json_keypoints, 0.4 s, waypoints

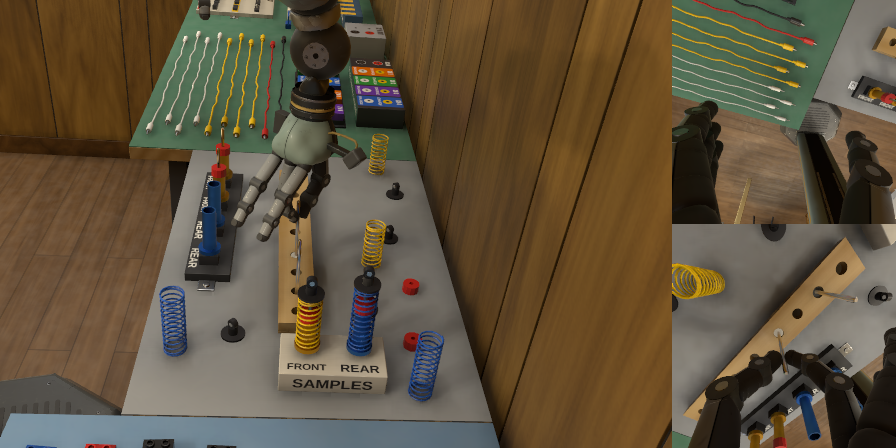R 527 -200 919, -8 -5 -100, -81 -58 9, 1, tips 0 -11 145, 23 98 133, 0 8 147, -23 98 133. L 446 276 1079, 0 0 -100, 0 -100 0, 126, tips 0 76 145, 23 -74 147, 0 -74 147, -23 -74 147. Base. Camera 312 -1001 1451, 27 79 -55, 96 -27 8
{"right": {"points": [536.1, -194.0, 1038.9, 535.1, -193.7, 918.5, 518.1, -206.0, 920.4], "thumb": [0.0, -10.8, 144.7], "index": [23.0, 97.7, 133.0], "middle": [0.0, 8.0, 146.7], "ring": [-23.0, 97.8, 133.0]}, "left": {"points": [446.0, 275.7, 1199.2, 445.7, 202.5, 1079.2, 445.5, 348.6, 1079.1], "thumb": [0.0, 75.7, 144.9], "index": [23.0, -74.0, 146.5], "middle": [0.0, -74.0, 146.5], "ring": [-23.0, -74.0, 146.5]}, "base": [0.0, 0.0, 0.000]}

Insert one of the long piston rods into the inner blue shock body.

{"right": {"points": [512.1, -173.5, 1099.2, 510.7, -173.4, 978.8, 494.6, -185.0, 980.6], "thumb": [0.0, -6.7, 143.4], "index": [23.0, 92.7, 137.0], "middle": [0.0, 1.9, 144.5], "ring": [-23.0, 91.8, 137.0]}, "left": {"points": [445.7, 275.6, 1199.3, 445.5, 202.4, 1079.4, 445.3, 348.5, 1079.2]}, "base": [0.1, 0.0, 0.000]}
